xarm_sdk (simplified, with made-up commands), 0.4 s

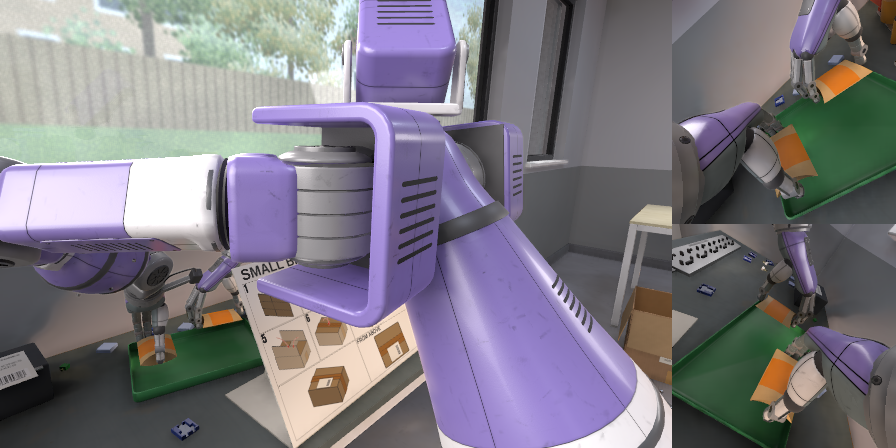R 557 -34 68, -9 -5 -99, 34 94 -8, 84, tips 15 -2 125, 21 97 125, 4 98 125, -13 98 121. L 543 125 69, -7 3 -100, -92 38 8, 84, tips 15 1 125, 21 -98 126, 4 -98 125, -12 -99 121. Base. Camera -141 462 477, 58 -79 -22, -81 -59 2
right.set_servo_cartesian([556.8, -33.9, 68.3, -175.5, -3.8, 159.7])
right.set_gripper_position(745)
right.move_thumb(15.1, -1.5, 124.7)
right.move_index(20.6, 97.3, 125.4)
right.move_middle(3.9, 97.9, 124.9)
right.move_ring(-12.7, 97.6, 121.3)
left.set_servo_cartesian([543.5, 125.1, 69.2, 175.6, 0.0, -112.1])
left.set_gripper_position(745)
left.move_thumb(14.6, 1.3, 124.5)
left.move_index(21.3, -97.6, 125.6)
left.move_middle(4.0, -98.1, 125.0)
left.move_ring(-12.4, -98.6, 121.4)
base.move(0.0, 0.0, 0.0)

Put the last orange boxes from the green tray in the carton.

right.set_servo_cartesian([535.8, -44.1, 148.0, -177.2, -2.3, 153.2])
right.set_gripper_position(612)
right.move_thumb(15.0, 10.5, 125.8)
right.move_index(20.6, 89.7, 126.5)
right.move_middle(3.9, 96.2, 125.1)
right.move_ring(-12.6, 95.6, 121.6)
left.set_servo_cartesian([546.7, 129.2, 155.7, 177.5, 0.5, -100.1])
left.set_gripper_position(612)
left.move_thumb(14.5, -11.9, 125.4)
left.move_index(21.2, -91.0, 126.7)
left.move_middle(4.0, -94.4, 125.1)
left.move_ring(-12.4, -96.9, 121.6)
base.move(0.0, -0.3, 0.0)
